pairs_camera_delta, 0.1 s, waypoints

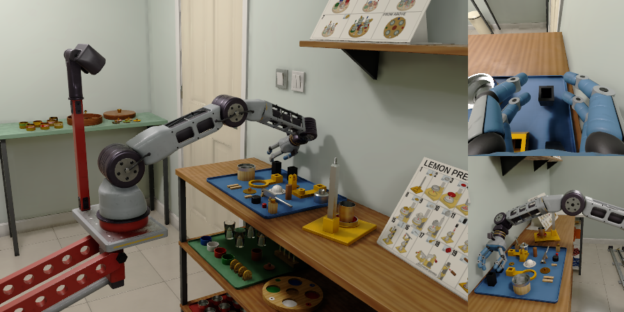R 196 -5 2047, -40 41 82, 87 -12 48, 56, tips 19 -36 147, 18 36 147, -18 35 146, -18 -35 147. Base. Camera 1449, 1 -96 -26

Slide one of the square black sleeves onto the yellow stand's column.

position x=-1 y=+25 z=+7 rotation rx=+0.0 ry=+0.1 rz=-0.3 grip=-11 thumb thumb_x=+0 thumb_y=+6 thumb_z=+0 index index_x=+0 index_y=-5 index_z=+0 middle middle_x=+0 middle_y=-5 middle_z=+0 ring ring_x=+0 ring_y=+5 ring_z=+0 | base forward=+0 left=-1 turn_left=+0.0
